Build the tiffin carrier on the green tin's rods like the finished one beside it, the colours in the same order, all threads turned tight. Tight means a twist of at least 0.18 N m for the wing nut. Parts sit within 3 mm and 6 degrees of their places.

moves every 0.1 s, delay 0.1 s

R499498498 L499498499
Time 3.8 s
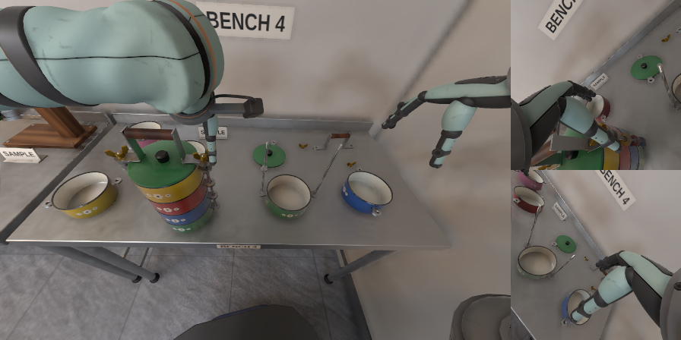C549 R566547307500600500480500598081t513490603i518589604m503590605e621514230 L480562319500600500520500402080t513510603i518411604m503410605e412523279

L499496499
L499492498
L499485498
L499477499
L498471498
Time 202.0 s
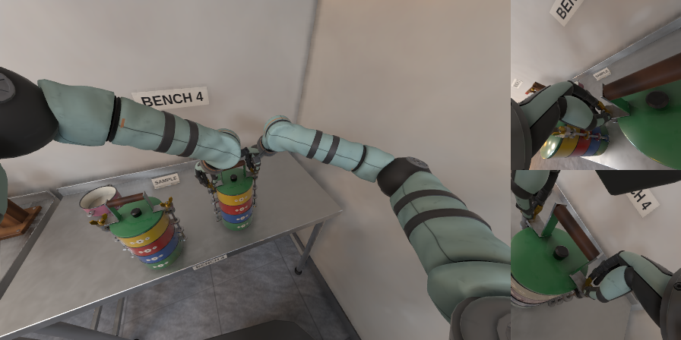C540 R499601368499600499441500581013t513527604i517552606m504552605e581567319 L464602349499600500583501444009t520471604i516446605m503453603e435521292

Lt493496499i501505499m500498501
Rt500502500 Lt493496499m500498501
Lt493496499i501504499
L499499499500504500500t493497499
L499499499500508500500t493498499i500503499m500499500
L499498498500508499500
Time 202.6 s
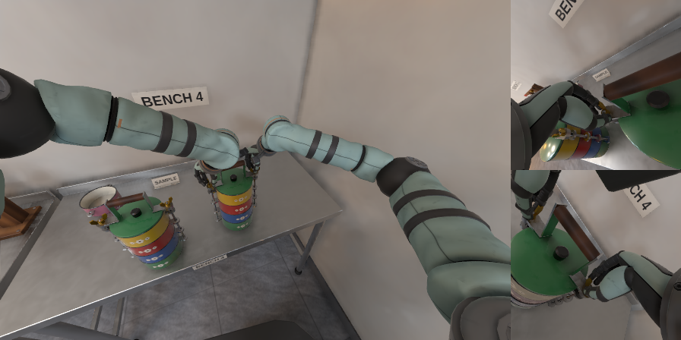C540 R499602368499600499441500581013t513527605i517552606m504552605e580567319 L463601349499600500581501442013t520474605i517446606m503450605e434521292

L499498498500505499500t493496499i501504499
Lt493492498i501507498m500501500
Lt493488496i501510497m500503499
Lt493485495i500512496
Rt499503499 Lt493486496i500511497m500503499
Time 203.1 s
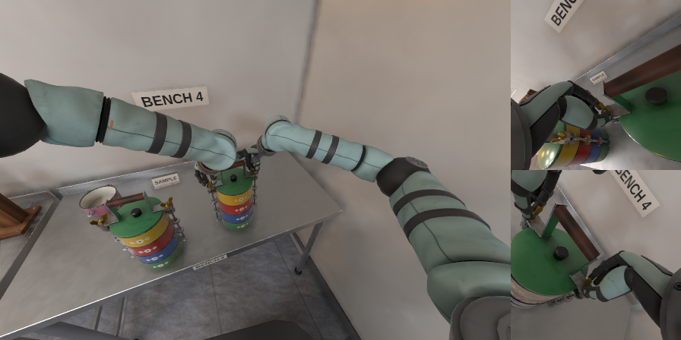C540 R499601368499600499441500581013t513526605i517552606m504552605e580567319 L463601349500600500578500437011t521472604i517446605m503451604e432521291

L499498499500499500500t495488497m500501500
L499498499500491500500t494492498i501507498m500499500
L500498498500482500500t493500499i501502499m500495501
L500499498500478500500t492506501i501497500m500493502
L500498499501477500500t492506500m500494501
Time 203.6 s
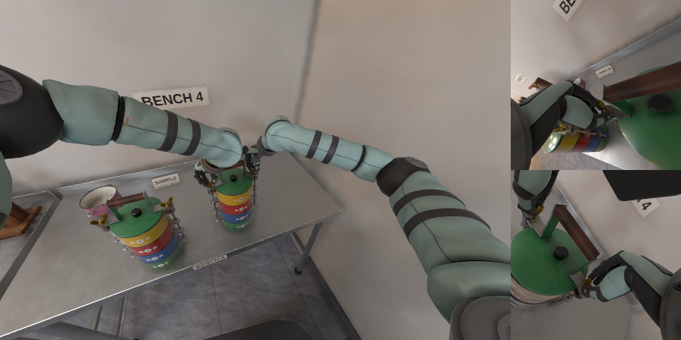C540 R499601368499600499441500581012t513528604i517552606m504552605e580567319 L464601349499600500588500453010t520472604i517448605m503450604e436521292

L499498499501476500500t492506501i501497501m500496501
Rt499501500 L499498498500478500500t493505500i500497500m500497500
L499499498500487500500t495505500m500497500
L499499499500496500500
Li500499500
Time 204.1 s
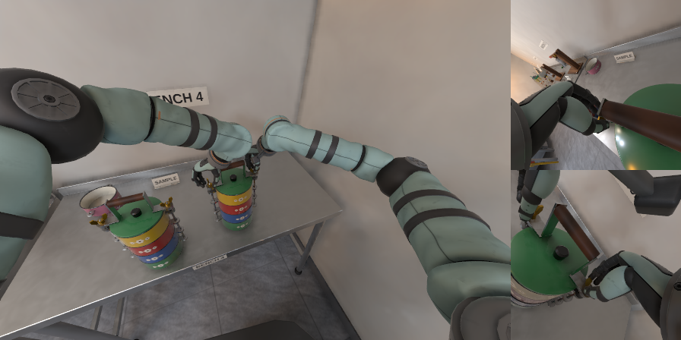C540 R499601368499600499441500581012t513527605i517552606m504552605e580567319 L464601349499600500599501486023t510479605i517444605m503444605e446524293

L499499499500499500500t502499500
L498498500500496500500
L496497501500493500500t503498500
L497496500500495500500
L498494499500498500500
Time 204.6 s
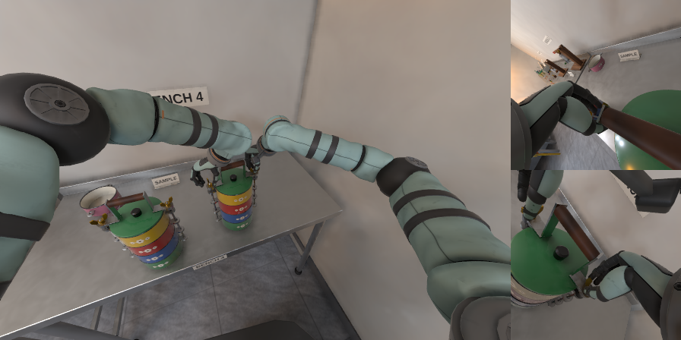C540 R499602368499600499441500581012t513527605i517552606m504552605e580567319 L463601350499600500600501493024t512479605i518443605m503443605e447525293

L499489499
Rt499501499 L499486499
L499486499
L499489499500501500500t500497500i500503500m500503500
L499493499501506500500t500495500i500505500m500505500
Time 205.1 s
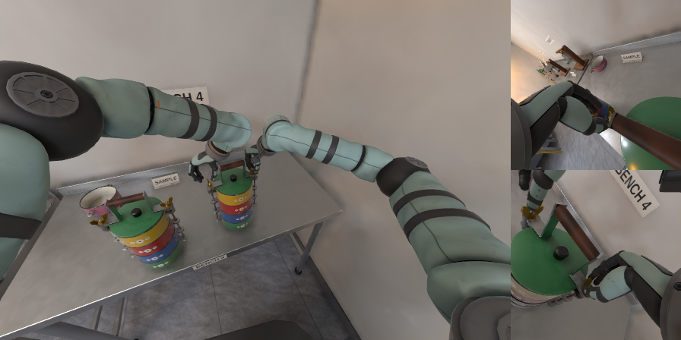C540 R499602368499600499441500581012t513527604i517552606m504552605e580567319 L463596350499600500600501493023t513479604i518443605m503443605e447522292

L500497498501513501500i500505500
L500499498502522501500t500496499i500503499m500501499
L499499499502529502500t501483494i500511496m500505498
L499498499502533502500t500497499i500502499m500501500
Rt499500500 L499498499502534502500t501488496i500508498m500505499
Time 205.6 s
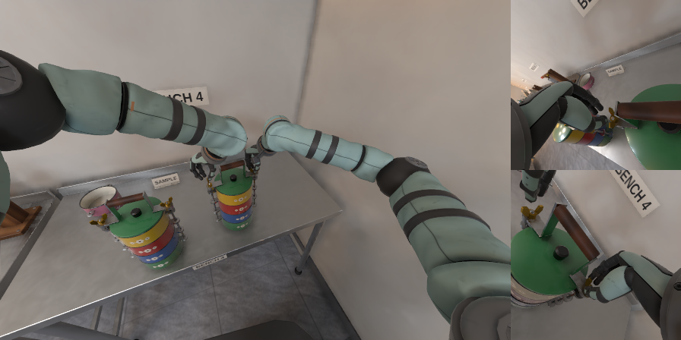C540 R499602368499600499441500581012t513527604i517552606m504552605e580567319 L463595350497600503590504457004t513467602i518452603m503449604e440518290

L499499499503534502500t502483492i499511495m500507497
L499499499503534502500t503480490i499514494m500508497
Rt500501501 L500498499502535502500t499510504i500493503m500497502
L500498499502535502500t500513505m500494503
L499498499503534501500t500513504
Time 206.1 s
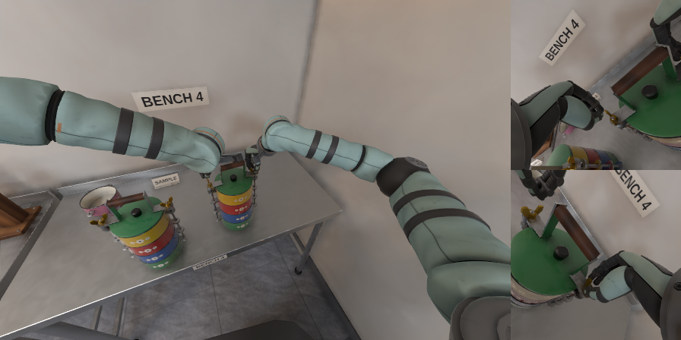C540 R499602368499600499441500581013t513527605i517552606m504552605e580567319 L463595350497600509544509411000t512463601i517453604m503453604e422518287

R500499499500503500500 L499499499503534501500
R500499498500514500500 L499499500503534501500
R501499498500526499500 L498499500503534500500
R500498499501530499500t499500499 L498499499502535498500
R499498499501528500500 L498499499502534497500
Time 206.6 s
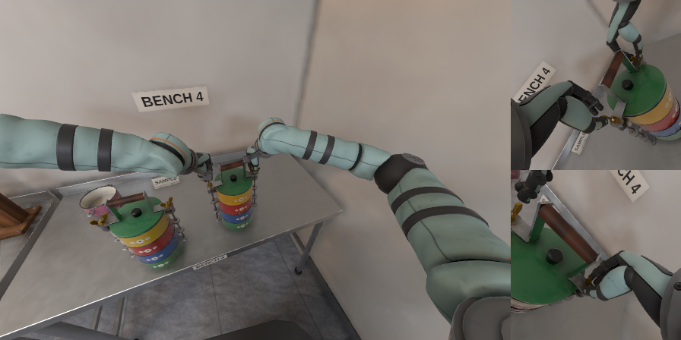C540 R500602368500600499464501593012t513528605i517552606m504552605e579565320 L463595350503599514481515403012t512473604i517448606m503449605e402525282

R499498499500525500500 L498499500502531497500
R500498499500523500500t500499500 L499499501502529497500
R501498500500523500500 L500498502502528498500e487524499
R501498500500525500500 L500498502503530498500
R500499500500521500500 L499499500502533498500
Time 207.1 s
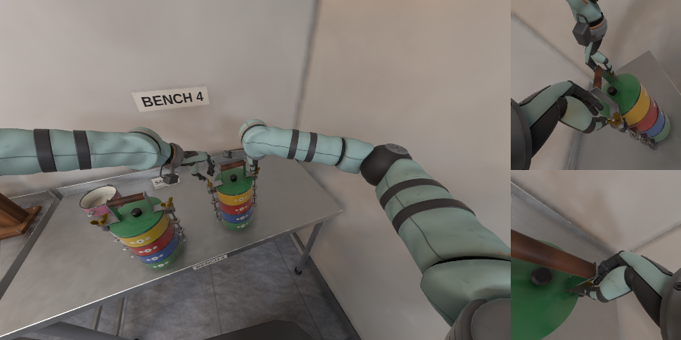C540 R499601368500600500511500599012t512527604i517552606m504552605e570561322 L463594351515598512432519429012t512473604i517448606m503449605e394532278

R499498499501511500500 L498498500503535497500
L500499499503535497500
Rt501500500 L503499499503534497500
L503500499502528498500e523530517
L502503499501518499500
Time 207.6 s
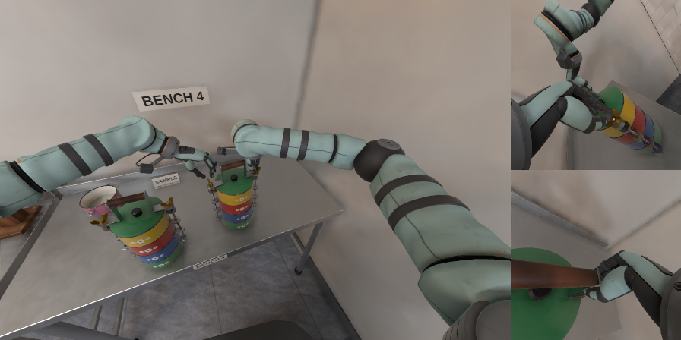C540 R500601368500600501525499597013t512527604i517552606m504552605e566559323 L464594351526597504405526484012t512473604i517448606m503449605e395556283

R501499499 L501503499501509500500
L500501498
L500499498500501500500
hold
hold
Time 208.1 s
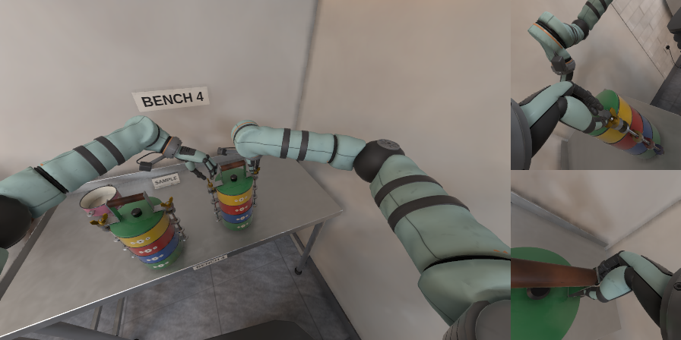C540 R500601368500600501525499597013t513527604i517552606m504552605e566559323 L464596351527596501404527497012t512473604i517448606m503449605e399562286

hold
hold
R501499498 L501499499
hold
hold
R501498499499500500500 L501502498e502507501
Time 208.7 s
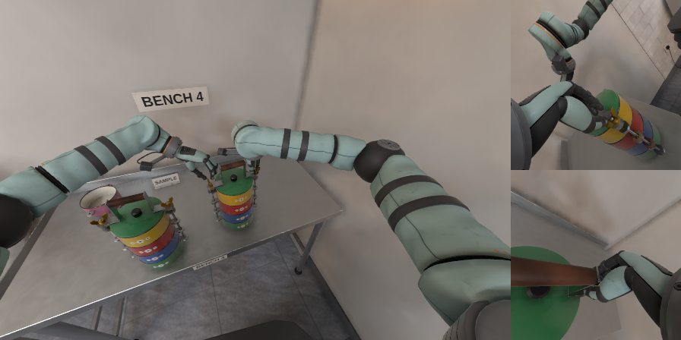C540 R500602368500600501525499597013t513527604i517552606m504552605e566559323 L464596351527596501404527496012t512473604i517448606m503449605e399562286

L501505498e503511501
R501498500 L501508498500500501500e504513501
L502510498
L502510498
R500498499500501500500 L501506499
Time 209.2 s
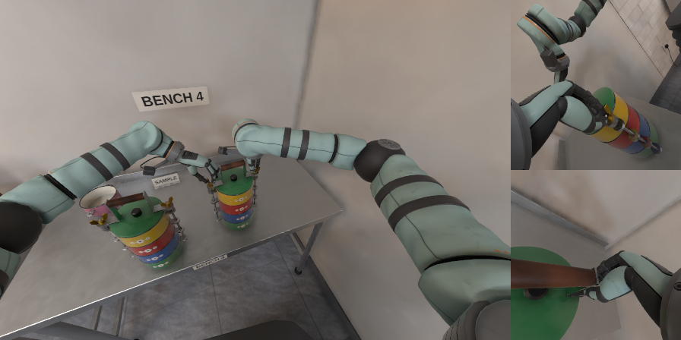C540 R500601368500600500525500597013t513527604i517552606m504552605e566559323 L464600351526597501403526496012t512473604i517448606m503449605e400567286

R500498499500507500500 L501502499500502500500
R501498500500514500500 L501500499500505500500e510505505
R501498500500517500500 L501499499500507500500e512506506
R500499499500518500500t500501500 L500499499500507500500t501499500
R501498500500518500500t500502500 L501498499500507501500t501499501e513503507
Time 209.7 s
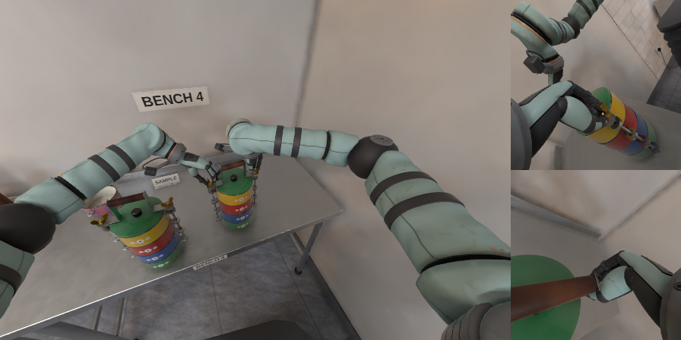C540 R500601369500600499544501590014t512526605i517552606m504552605e562556323 L464602351526597499404526504012t512474604i517448606m503449605e403569288

R501498500500517500500 L501498499500507501500t501499501
R501499499501517500500m500499500 L501499499500507500500
R501498499500517500500t503504499 L501499499501507500500i500500499e514503506
R501498499500518500500m500498500 L501499499500507500500t500498500
R501499499500518499500t505505499e479489498 L501499499500507500500i500501499
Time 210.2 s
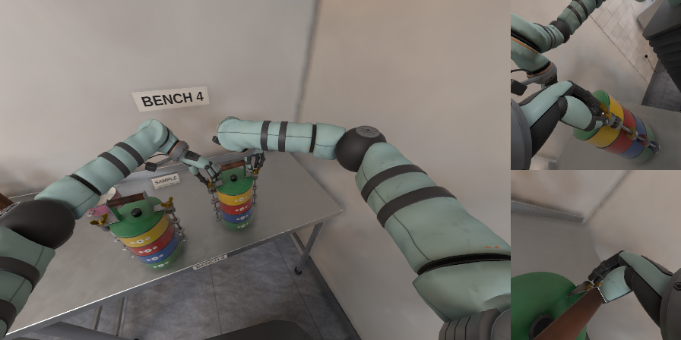C540 R500601369499600499571501570016t509524605i517552606m504553606e554552323 L464602351525597496405526517013t513474605i517448606m503449605e409570291

R500499499500517499500t507506499m499497499e478484497 L501498498500507500500e515501507
R500499499500516500500t509507499m499497499e476477495 L501498498500507500500
R500499499500511500500t511508499m499496499 Lt499497499i501501500
Rt513509499m499496499
Rt514510498 Lt499496498
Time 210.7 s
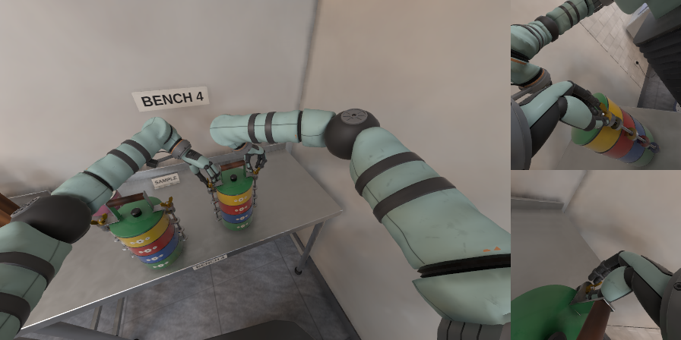C540 R501601369499600500586501551016t506524605i517552606m504554606e545543322 L464602351525597493407526526014t514474606i517448605m503449605e414570293

Rt515510498m499495498 Li500502500
R500499499t516511497 Lt498496498
Rt517511497m499494498
Rt517512497 Lt498495498
Rt517512496m499494498
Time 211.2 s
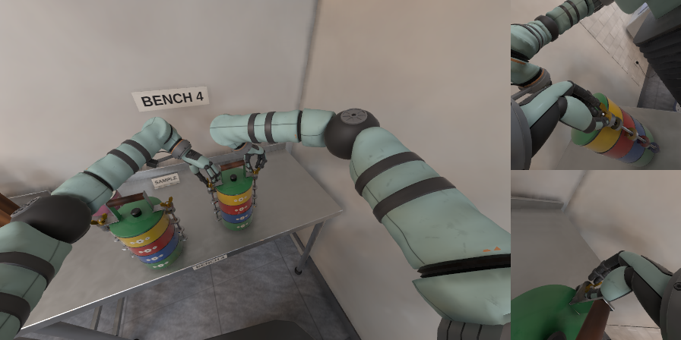C540 R501601369499600500586501550016t508524605i517552606m504553606e545542322 L464602351525597493407526526014t514475605i518448606m503449605e414570293

R500499499500504499500t518513496m499493498e491495497 Lt498494498
R500499499500509499500e483488494 Lt498494499
R500499499500511499500t519514495m499493497e478487493 Lt499494499i500504499m500501500
R500499500500512499500t518515495e477489492 Lt500490498i500508498m500503499
R500499500500510500500m499492497 Lt501486495i500510496m500504498
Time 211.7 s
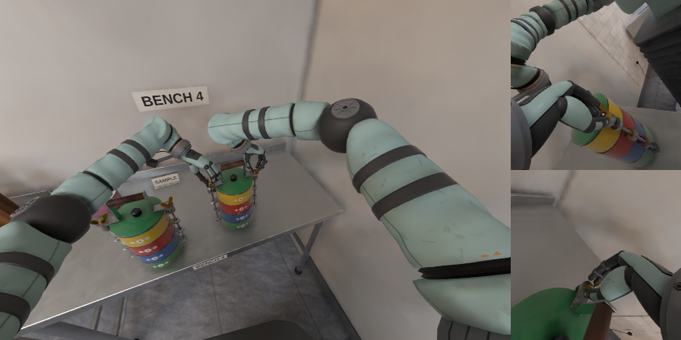C540 R501601369499600499591501542016t510524605i517552606m503553606e540537320 L464602351525597493407526526013t513475604i518448606m503449605e414570293

Rt519516494 Lt501488496i500508497
Rt521517494 L501499498t500492497i500505498m500501500
Rm500491496 Lt499494499i500504499m500499501
Rt522518493i500501500 Lt499492498i500505499
R500499499500493500500t523515493i500504499m500494496 Lt499491498i500506498
R500499499500480500500t523517493i500501500m499492497 Lt499492498i500505498
